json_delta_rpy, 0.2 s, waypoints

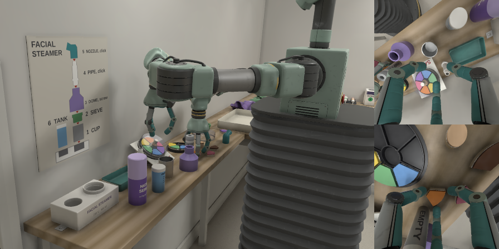R 447 20 20, 0 0 -100, -100 2 0, 49, tips 0 -32 147, 29 17 146, -28 17 146. L 488 270 169, 0 0 -100, -3 100 0, 48, tips 0 32 146, 28 -16 146, -27 -16 146. Base. Camera -87 1177 502, 43 -86 -28, -89 -46 4

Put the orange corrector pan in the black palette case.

{"right": {"position": {"x": -0.3, "y": -0.4, "z": -1.6}, "rotation": {"roll": 0.1, "pitch": -0.2, "yaw": -0.8}, "grip": 0.25, "thumb": {"thumb_x": 0.0, "thumb_y": 8.4, "thumb_z": 0.0}, "index": {"index_x": -5.1, "index_y": -3.0, "index_z": 0.0}, "middle": {"middle_x": 4.1, "middle_y": -2.7, "middle_z": 0.0}}, "left": {"position": {"x": -0.2, "y": -0.3, "z": 0.3}, "rotation": {"roll": 0.1, "pitch": 0.0, "yaw": 0.0}, "grip": 0.33, "thumb": {"thumb_x": 0.0, "thumb_y": -0.8, "thumb_z": 0.0}, "index": {"index_x": 0.8, "index_y": 0.6, "index_z": 0.9}, "middle": {"middle_x": 0.6, "middle_y": 0.6, "middle_z": 0.4}}, "base": {"forward": -0.2, "left": 0.1, "turn_left": 0.0}}
